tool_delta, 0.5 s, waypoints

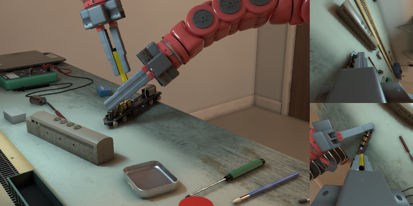R -76 194 802, 28 95 -15, -94 31 14, 10. L -90 240 711, -77 57 -27, -61 -78 11, 0. Camera 1140, -1 32 95, 100 3 0

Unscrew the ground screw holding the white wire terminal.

R500502496500500500491 L500499501500500500500
